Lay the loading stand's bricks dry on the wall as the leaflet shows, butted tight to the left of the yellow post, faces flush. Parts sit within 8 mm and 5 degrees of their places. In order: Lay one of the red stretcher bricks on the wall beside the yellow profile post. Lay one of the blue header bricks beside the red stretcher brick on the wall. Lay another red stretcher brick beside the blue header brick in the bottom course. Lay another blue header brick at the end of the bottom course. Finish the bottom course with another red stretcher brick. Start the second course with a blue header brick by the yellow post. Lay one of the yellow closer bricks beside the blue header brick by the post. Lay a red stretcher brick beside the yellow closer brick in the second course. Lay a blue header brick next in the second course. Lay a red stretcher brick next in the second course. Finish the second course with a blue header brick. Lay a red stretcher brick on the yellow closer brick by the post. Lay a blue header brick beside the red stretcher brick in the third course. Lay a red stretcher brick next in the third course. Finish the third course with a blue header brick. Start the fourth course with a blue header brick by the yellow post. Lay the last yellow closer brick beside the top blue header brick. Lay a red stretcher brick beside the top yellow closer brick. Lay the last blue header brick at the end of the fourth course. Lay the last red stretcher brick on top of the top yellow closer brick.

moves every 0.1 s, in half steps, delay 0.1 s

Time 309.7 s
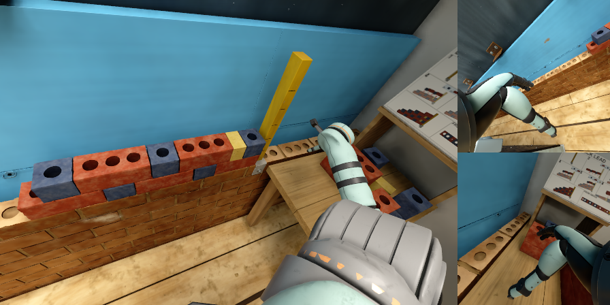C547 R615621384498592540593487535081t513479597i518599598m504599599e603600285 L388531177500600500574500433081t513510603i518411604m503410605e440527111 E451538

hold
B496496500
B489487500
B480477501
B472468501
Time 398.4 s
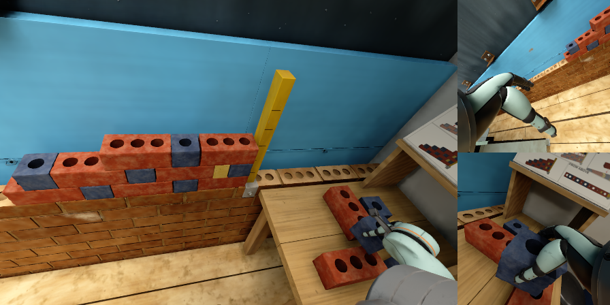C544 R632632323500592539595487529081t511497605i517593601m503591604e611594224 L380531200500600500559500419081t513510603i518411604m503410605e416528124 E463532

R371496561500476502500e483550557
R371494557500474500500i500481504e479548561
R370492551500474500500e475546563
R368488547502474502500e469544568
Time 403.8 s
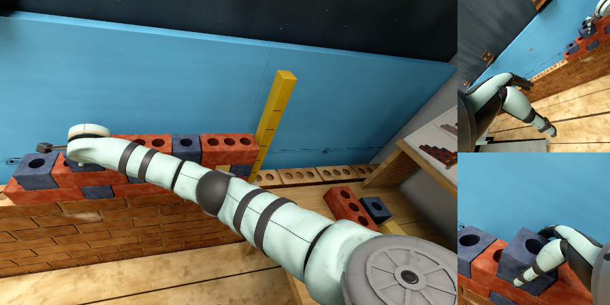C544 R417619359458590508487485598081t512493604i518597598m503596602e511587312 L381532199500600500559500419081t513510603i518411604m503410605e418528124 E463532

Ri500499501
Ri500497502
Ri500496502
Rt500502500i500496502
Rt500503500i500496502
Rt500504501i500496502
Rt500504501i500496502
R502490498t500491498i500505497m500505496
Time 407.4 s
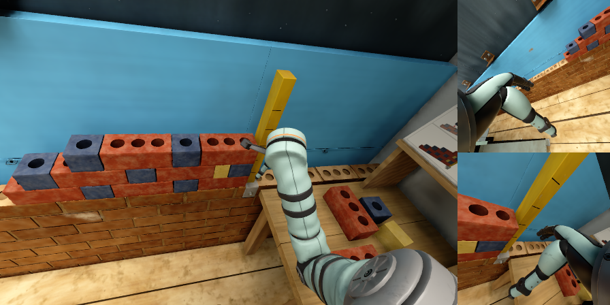C544 R550606354492598516557491582081t513480598i518599598m504600599e572619288 L380532200500600500559500419081t513510603i518411604m503410605e417528124 E463532

R610504496496522492500e561484479
R608504499496520492500e565480477
R606506497496520492500e569474472
R608508497498520492500
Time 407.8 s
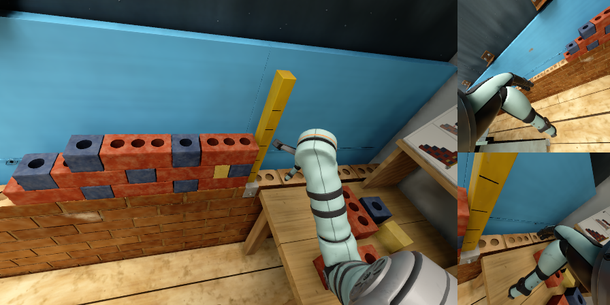C544 R574608354500599513568491573081t513480598i518599598m504600599e585616284 L380532200500600500559500419081t513510603i518411604m503410605e417528124 E463532

R608508497498518494500
R606512495498518494500
R604514493498516494500
R604518491498514494500e552466459
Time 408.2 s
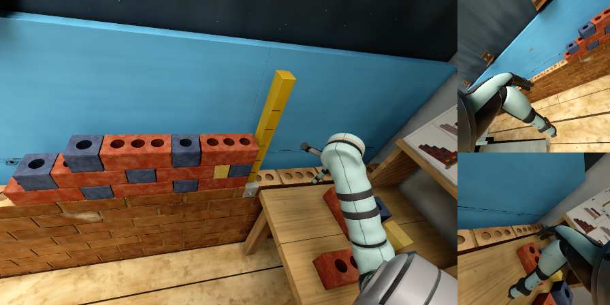C544 R597611355506599510577489562081t513480598i518599598m504600599e600609277 L380532200500600500559500419081t513510603i518411604m503410605e417528124 E463532

R604524489498514494500e548466460
R601530487500514494500e538472460
R597540485500512496500e528476463
R585542486500508496500
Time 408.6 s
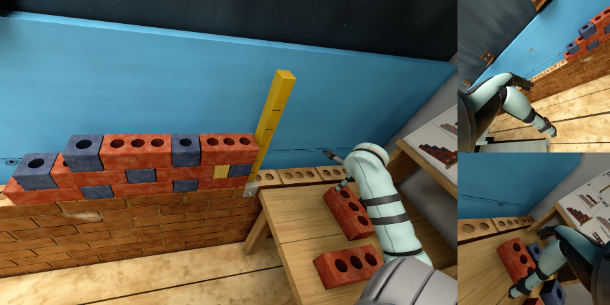C544 R620617354510599508583487554081t513480598i518599598m504600599e610602269 L380532200500600500559500419081t513510603i518411604m503410605e417528124 E463532

R568542489
R546538492
R526528497
R512516499
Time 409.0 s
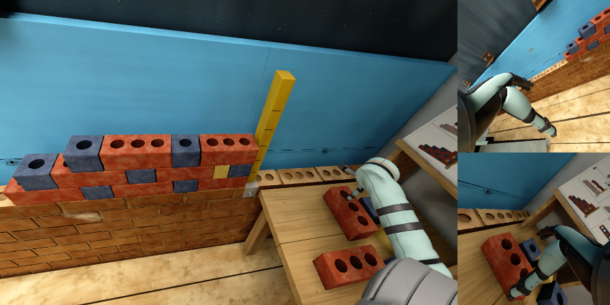C544 R633626353512599507584486552081t513480598i518599598m504600599e614599264 L380532200500600500559500419081t513510603i518411604m503410605e417528124 E463532

hold
hold
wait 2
B500500499
B500500491
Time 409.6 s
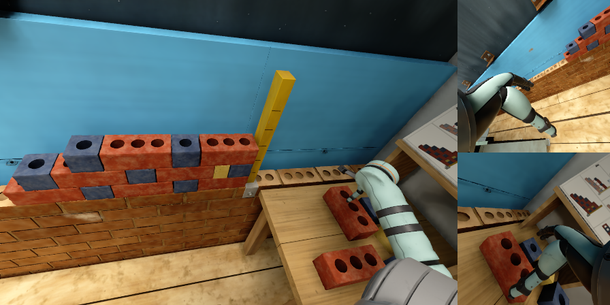C544 R634628353512599507584486552081t513480598i518599598m504600599e614599263 L380532200500600500559500419081t513510603i518411604m503410605e417528124 E463532

B501501476
B502502459
B502503447
B503503439
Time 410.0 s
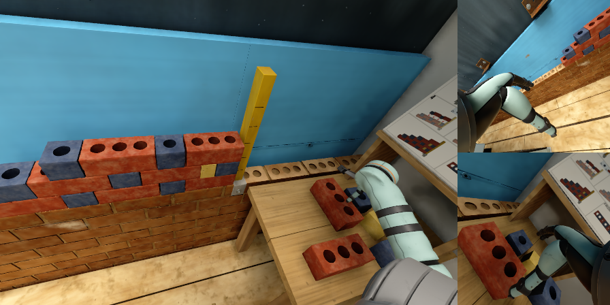C544 R634628353512599507584486552081t513480598i518599598m504600599e613599265 L380532200500600500559500419081t513510603i518411604m503410605e419528122 E463532

B503503435
B502502437
B502502445
B502502457
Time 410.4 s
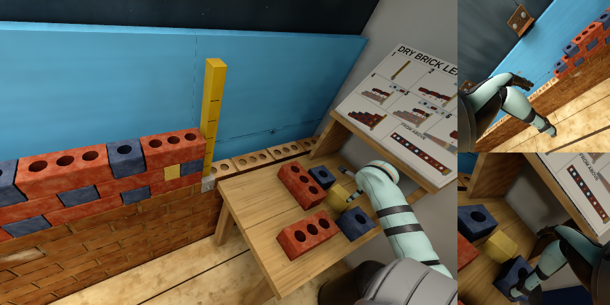C544 R634628353512599507584486552081t513480598i518599598m504600599e613599265 L380532200500600500559500419081t513510603i518411604m503410605e419528122 E463532

B501501473
hold
hold
hold
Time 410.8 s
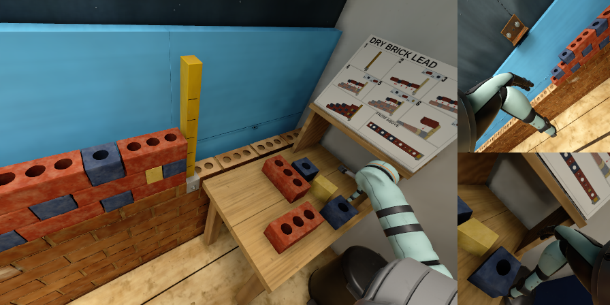C544 R634628353512599507584486552081t513480598i518599598m504600599e614599263 L380532200500600500559500419081t513510603i518411604m503410605e417528124 E463532

hold
hold
R500500498e494508502 L500500498
R500512498e470544507 L500512500e500512504
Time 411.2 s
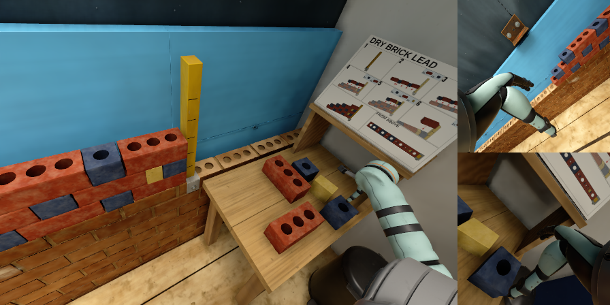C544 R634628353512599507584486552081t513480598i518599598m504600599e614599263 L380532200500600500559500419081t513510603i518411604m503410605e417528124 E463532

R500528500498500500500e447584517 L498530502498500500500e500528508
R500540500e437602523 L496542504498500498500e501542510
R500542500500500498500e435602527 L498542502e504548508
R500532500e437592531 L504530496e508544506
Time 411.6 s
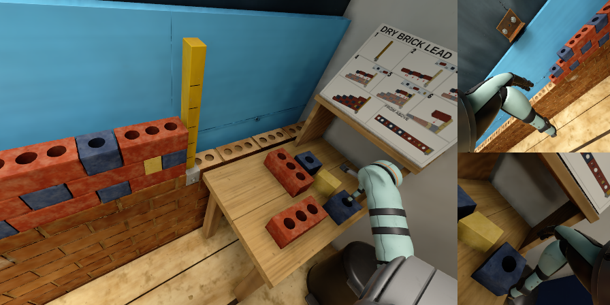C546 R638626347512599506584487552081t513480598i518599598m504600599e607605260 L382531197501600499558499419081t513510603i518411604m503410605e419525122 E463532

R502516498502500500500e440570537 L507512490502500502500e508530502
R502502496e452540531 L505498490e506510498
Re475512515 L504494494
hold
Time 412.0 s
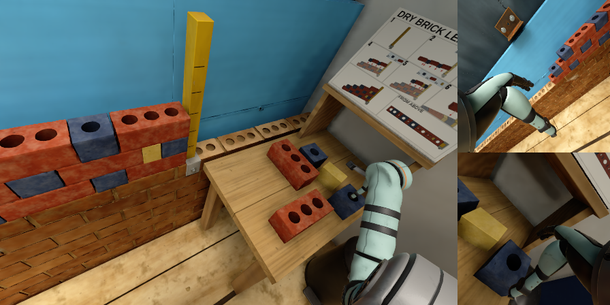C547 R641622343512599508584486552081t513480598i518599598m504600599e597613262 L385526193500600500558500418081t513510603i518411604m503410605e423524119 E463532

hold
hold
E507496
E527484
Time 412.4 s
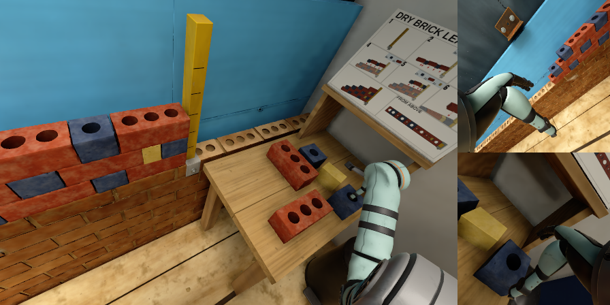C547 R641623343512599507585486552081t513480598i518599598m504600599e596614263 L385527194500600500558500418081t513510603i518411604m503410605e423524119 E463532

E550470
E560464
E548471
hold
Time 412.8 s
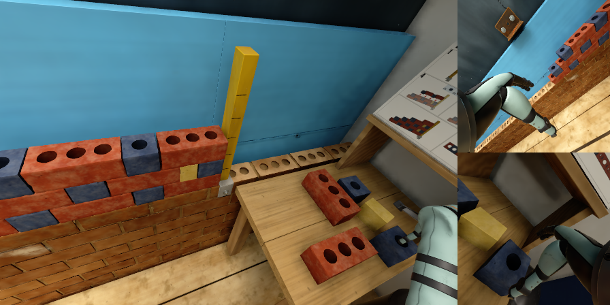C543 R661624313513599505593486534081t513480598i518599598m504600599e601615243 L381528215500600500541500409081t513510603i518411604m503410605e403526135 E474525

hold
hold
hold
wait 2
R500510500
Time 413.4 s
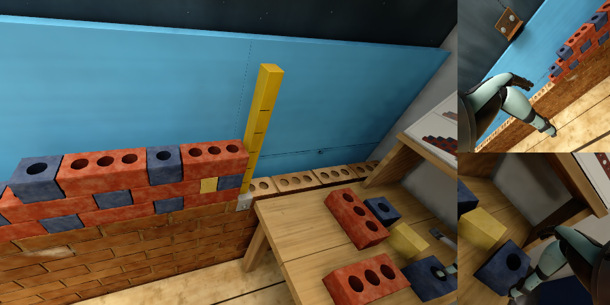C542 R666625302514599504595486529081t513480598i518599598m504600599e602616236 L380529222500600500535500407081t513510603i518411604m503410605e398526140 E478523

R500524500
R498544498
R498562498
R500562500
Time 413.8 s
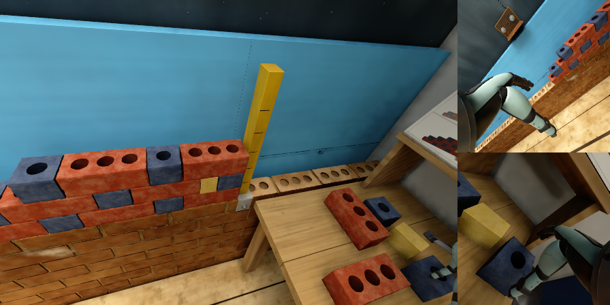C542 R665631303513599504595486529081t513480598i518599598m504600599e601617234 L380529222500600500535500407081t513510603i518411604m503410605e398526140 E478523

R500554500
R500536498
R500522498
hold
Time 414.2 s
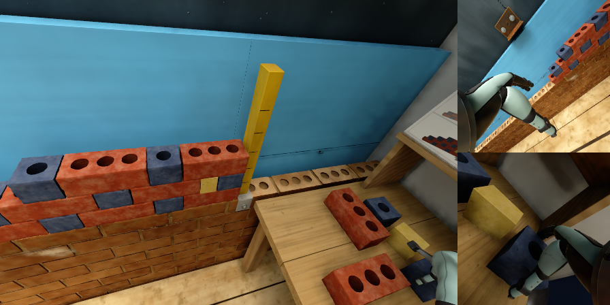C542 R665643303514599504595486529081t513480598i518599598m504600599e599618232 L380529222500600500535500407081t513510603i518411604m503410605e398526140 E478523

hold
R500498498
Rt500504502i500496503m500495503
hold
Ri500500499m500496503
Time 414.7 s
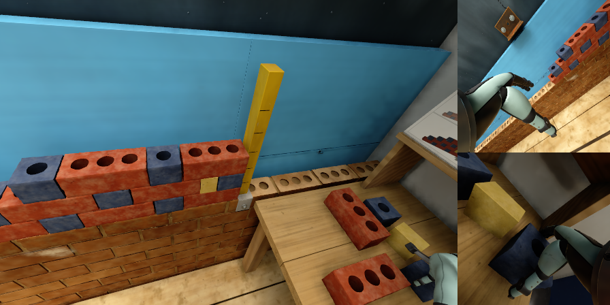C542 R665644303514599504595486529081t513480598i518599598m504599600e598618232 L380529222500600500535500407081t513510603i518411604m503410605e398526140 E478523

Rt500502501i500500499m500496503
Rm500495503
Rt500501501i500502499m500495502
Rt500502501m500494501
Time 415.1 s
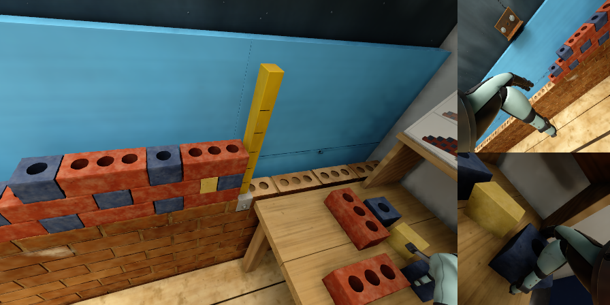C542 R665644303514599504595486529081t513484600i518599598m504593604e598618232 L380529222500600500535500407081t513510603i518411604m503410605e398526140 E478523

Rt500503502m500499500
Rt500503502
Rt500504502
Rt500506502
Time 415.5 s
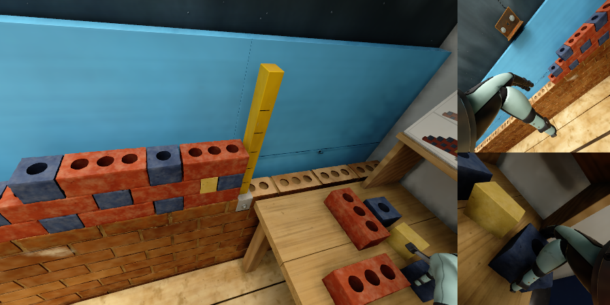C542 R665644303514599504595486529081t512487602i518600597m504592604e598618232 L380529222500600500535500407081t513510603i518411604m503410605e398526140 E478523

Rt500506502
Rt500501500
Rt500513503i499492504m500493501
Rt501529503i499483506m500487502
Rt501540500i499476506m500483501
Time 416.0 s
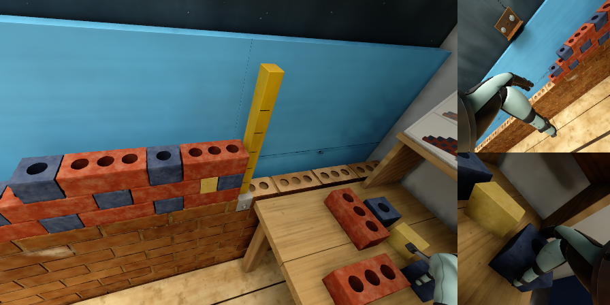C542 R665644303514599504595486529081t512494604i518597599m504592604e598618232 L380529222500600500535500407081t513510603i518411604m503410605e398526140 E478523

Rm500482501
R502500500500502502500t501533499m500481501
Rt501533499
Ri500482504
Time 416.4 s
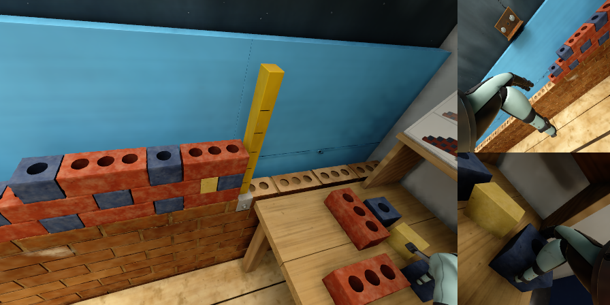C542 R665644303513599504595486528081t512498605i517593600m504591604e598618232 L380529222500600500535500407081t513510603i518411604m503410605e398526140 E478523

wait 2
R500490498498500502500
R500478498e510496501
R498452494
R493424488500498500500
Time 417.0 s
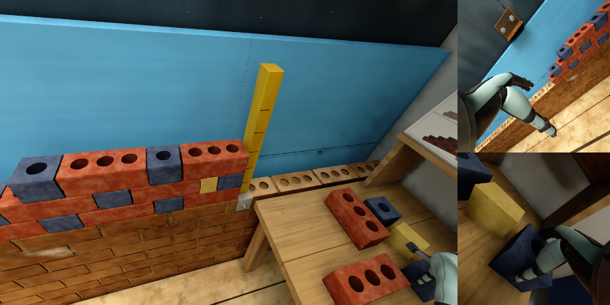C542 R665643302513599504595487528081t513498605i518593600m503591604e599618231 L380528222500600500535500406081t513510603i518411604m503410605e398526140 E478523

R481408481500494500500
R467398478500490500500
R453414491500488500500
R442438507500488500500
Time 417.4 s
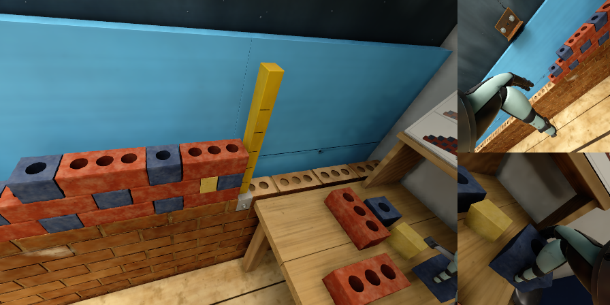C542 R661626299512599504594487532081t513498605i518593600m503591604e599617231 L380528221500600500535500407081t513510603i518411604m503410605e398526140 E478523

R430460532500484500500e483510521
R421470554500480500500
R415478563500476500500
R413484567500474500500
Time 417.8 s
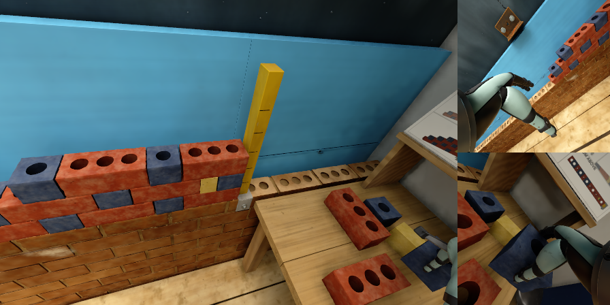C542 R646618305512599505589487544081t513498605i518593600m503591604e595620236 L380529222500600500535500407081t513510603i518411604m503410605e398526140 E478523

R413484567500472500500
R411482563502472500500
R409480559502470502500e480506537
R407476555500468502500
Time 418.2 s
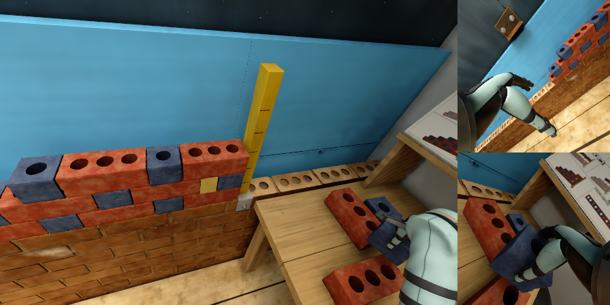C542 R626617318511599508578487561081t513498605i518593600m503591604e589622244 L380529222500600500535500407081t513510603i518411604m503410605e398526140 E478523

R405472549500468500500
R402470545502468500500t500533499i500483504m500480501
R402468537502468502500
R400464531500466502500e466500542
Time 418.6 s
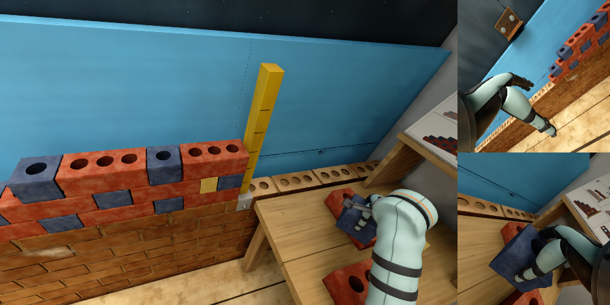C542 R605613329509599510562487578081t513497605i518593600m503591604e583623252 L380529221500600500535500407081t513510603i518411604m503410605e398526140 E478523

R399460527500466500500e464498544
R399456524502466500500e455498549
R399456520500466502500e445496551
R399454518500466502500e439492553
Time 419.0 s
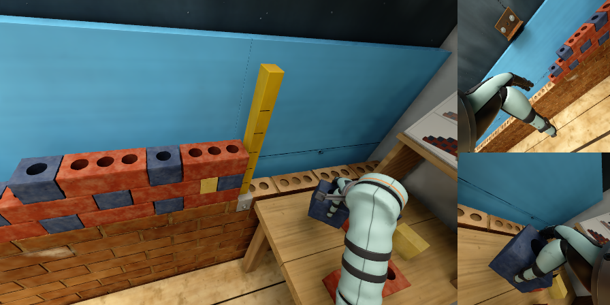C542 R582606334506599512540486591081t512497605i518593600m503591604e574622261 L380529221500600500535500407081t513510603i518411604m503410605e398526140 E478523

R399452516500468502500e433488552
R399452516500468502500e427484550
R399450516500468500500e423478548
R401450515500470500500e422476544
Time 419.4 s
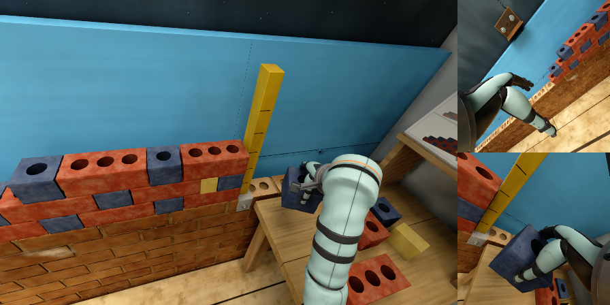C542 R559598337503599513516487598081t512497605i518593600m503591604e560620271 L380529221500600500536500407081t513510603i518411604m503410605e398526140 E478523

R403450515500472502500e424472540
R401450517500472502500e430468538
R403450523502474500500e440464537
R407450529502476500500e456462536
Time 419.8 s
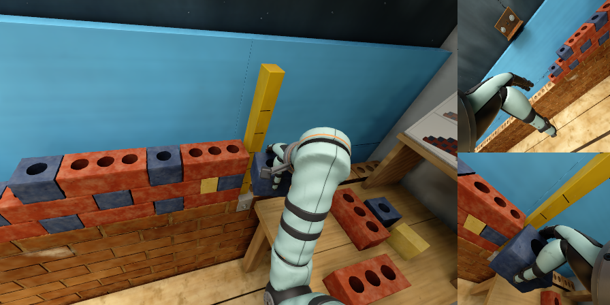C542 R537589340500599513494488599081t512497605i518593600m503591604e543613279 L380529221500600500535500407081t513510603i518411604m503410605e398526139 E478523

R416452541500478502500e478458543
R427458554500480502500e509458552
R448470569502484502500e543460558
R472482578502488502500e559464555
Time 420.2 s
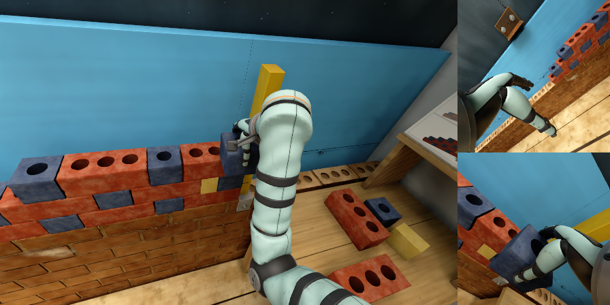C542 R517581349498599512477488597081t512497605i518593600m503591604e537603289 L380529221500600500536500407081t513510603i518411604m503410605e399526139 E478523

R498498574502492504500e558472541
R513510563
R516512539
R515508515
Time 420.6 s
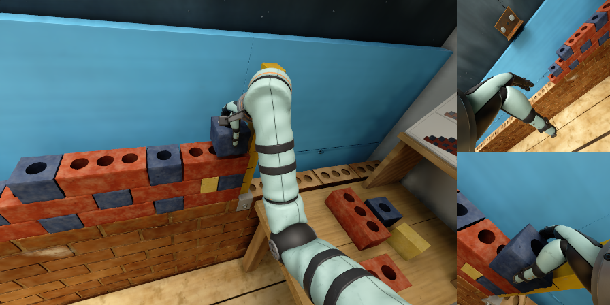C542 R513581365497599511471488595081t512497605i518593600m503591604e547596298 L380529221500600500535500406081t513510603i518411604m503410605e399526139 E478523

R510502503i499484504m501479501
R506496500502500500500
R504492498
hold
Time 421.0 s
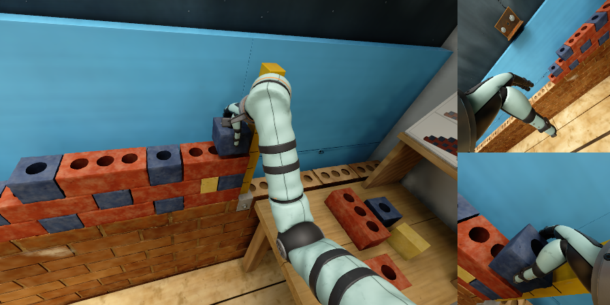C542 R514584367497599512471487595081t512497605i517593600m504591605e550596298 L380529221500600500535500406081t513510603i518411604m503410605e399526139 E478523

hold
hold
R504490496
R506488494
hold
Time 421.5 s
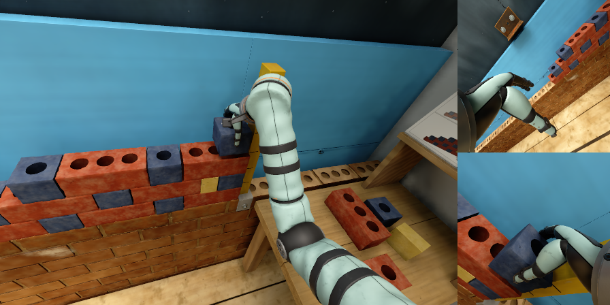C542 R515584367497599512471487595081t512497605i517593600m504591605e550597298 L380529221500600500535500406081t513510603i518411604m503410605e399526139 E478523

hold
hold
R508500500502500504500
R516508501504500506500
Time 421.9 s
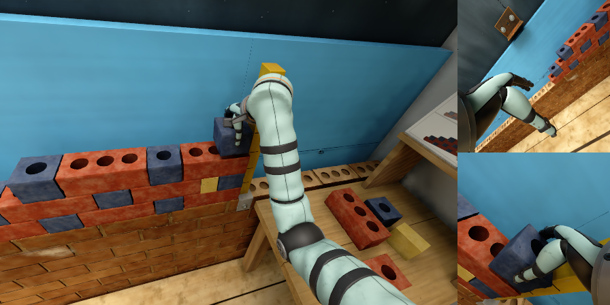C542 R515584367496599513471486595081t512497605i517593600m504591605e551597297 L380529221500600500535500406081t513510603i518411604m503410605e399526139 E478523

R516508501
R512502499502500502500
R506498498
R502502498t500525501i500489503m500484501
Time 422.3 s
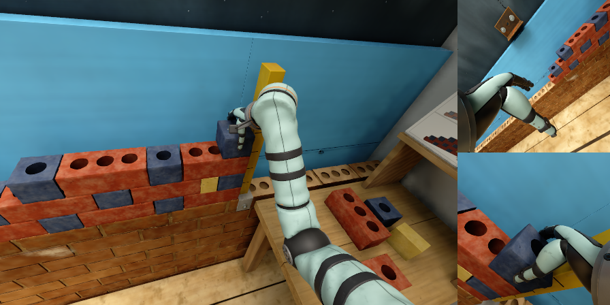C542 R517587368494599514472485595081t512497605i517593600m504591605e554599296 L380529221500600500535500406081t513510603i518411604m503410605e399526139 E478523

Rt500508501i500496501m500495501
Rt500499500i500501500m500501500
Rt500499500i500501499m500501499
Rt500499500i500501499m500501499
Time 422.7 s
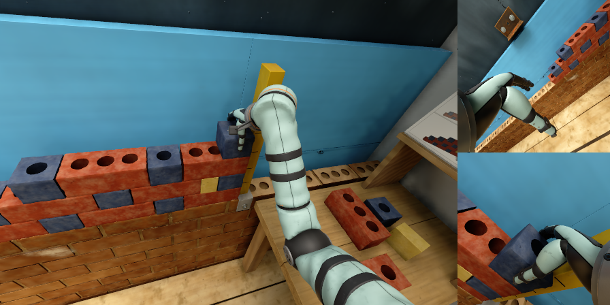C542 R517588368494599514472485595081t512495604i518595599m503592605e554600296 L380529221500600500535500406081t513510603i518411604m503410605e399526139 E478523

Rt500499500i500501499m500502498
Ri500502499
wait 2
Rt501500500
Rt501496499i500505499
Rt501495499i500499503
Rt500498499i500501500
R502496498t500495498i500496503
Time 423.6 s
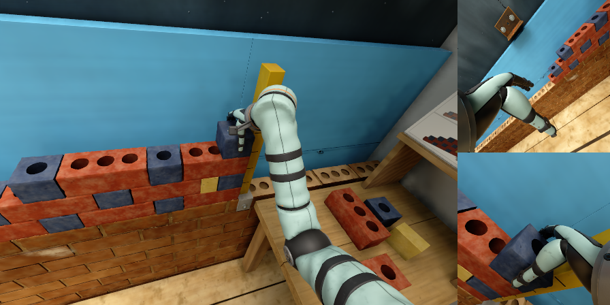C542 R517588368494599514472484595081t513490603i518600597m503595602e554600296 L380529221500600500535500406081t513510603i518411604m503410605e399526140 E478523

Rt500496498i500494504
R502494498t500493497i500497502m500503499
R502488496t499493496i500500499m500505497
R502478492
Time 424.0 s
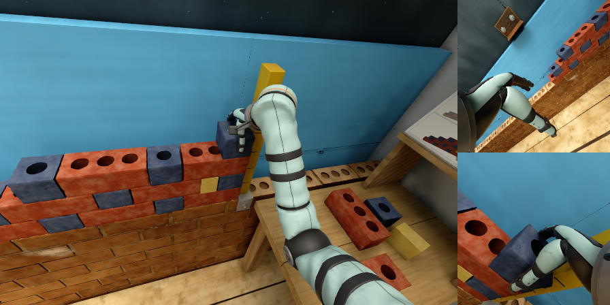C542 R517587368494599515472484595081t513485601i518598600m503595602e554600296 L380529221500600500535500406081t513510603i518411604m503410605e399526140 E478523

R503460480t500497498
R506448462i500501499
R513454439500498498500
R520466421500498494500
